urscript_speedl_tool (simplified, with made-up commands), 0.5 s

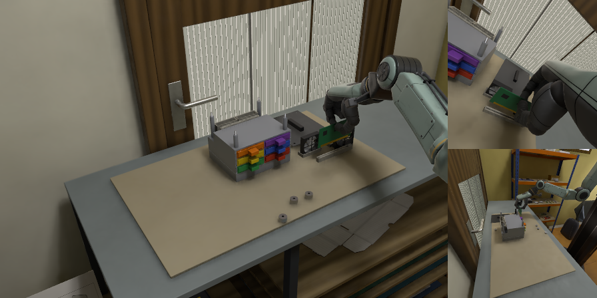R 261 563 973, -7 98 16, -37 -17 91, 0, tips 22 46 129, 25 62 131, 8 53 81, -13 49 72. Base. Camera 654, -3 53 85, 100 6 0

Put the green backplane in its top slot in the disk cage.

speedl(in_tool([0.173, 0.065, -0.191, 0.04, 0.06, 0.00]), a=5)
rq_move(255)
set_thumb([0.000, 0.000, 0.000])
set_index([0.000, 0.000, 0.000])
set_middle([0.000, 0.002, -0.008])
set_ring([0.000, 0.002, -0.006])
set_base([0.000, 0.000, 0.000])
